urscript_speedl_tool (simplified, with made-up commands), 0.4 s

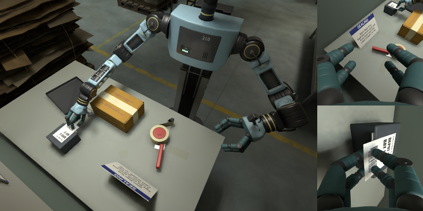R -446 834 492, -43 67 -61, -38 -75 -55, 5, tips 18 -10 131, 19 11 131, -19 10 132, -19 -11 131. L 253 545 281, -82 56 -9, -11 0 99, 56, tips 19 36 131, 19 -36 131, -19 -36 131, -19 36 131. Base. Camera 914, 3 79 61, 100 -4 0

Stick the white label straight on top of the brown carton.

right: speedl(in_tool([0.000, 0.000, 0.000, 0.00, 0.00, 0.00]), a=5)
right: rq_move(255)
right: set_thumb([0.001, 0.017, -0.009])
right: set_index([0.000, -0.030, -0.014])
right: set_middle([0.000, -0.034, -0.015])
right: set_ring([0.000, 0.025, -0.013])
left: speedl(in_tool([0.000, 0.000, 0.000, 0.00, 0.00, 0.00]), a=5)
left: rq_move(127)
left: set_thumb([0.000, 0.000, 0.000])
left: set_index([0.000, 0.000, 0.000])
left: set_middle([0.000, 0.000, 0.000])
left: set_ring([0.000, 0.000, 0.000])
set_base([0.000, 0.000, 0.000])
